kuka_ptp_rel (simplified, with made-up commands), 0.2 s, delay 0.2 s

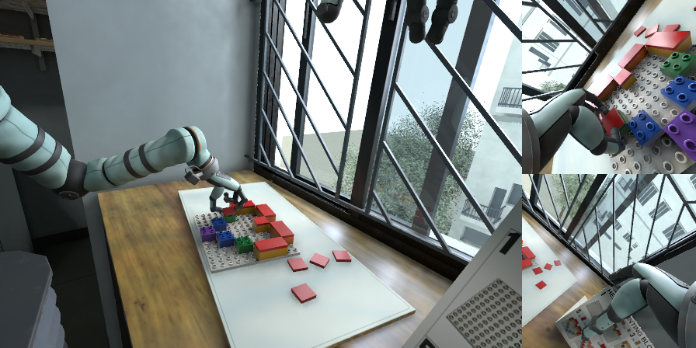R joints 128 79 -79 118 -119 102 -143, 470 -170 402, 0 0 -100, 100 0 0, 81, tips 13 -10 103, 18 89 104, 3 90 105. L joints 27 36 -12 112 56 -98 54, 525 248 38, 0 1 -100, -99 10 1, 16, tips 14 -19 91, 14 -59 91, 5 -37 54. Torso joints 188. Camera 296 -316 356, 47 82 -33, 88 -48 5

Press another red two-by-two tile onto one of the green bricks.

R: PTP_REL {A1 -0.03, A2 -0.03, A3 -0.01, A4 -0.06, A5 -0.01, A6 -0.03, A7 -0.02}
L: PTP_REL {A1 -0.01, A2 -0.02, A3 -0.03, A4 -0.13, A5 -0.08, A6 0.16, A7 -0.11}
L: GRIP(14.3)
L: SET_thumb({thumb_x -0.7, thumb_y 2.8, thumb_z 1.4})
L: SET_index({index_x -0.6, index_y -3.7, index_z 1.5})
L: SET_middle({middle_x 0.0, middle_y -1.0, middle_z 0.1})
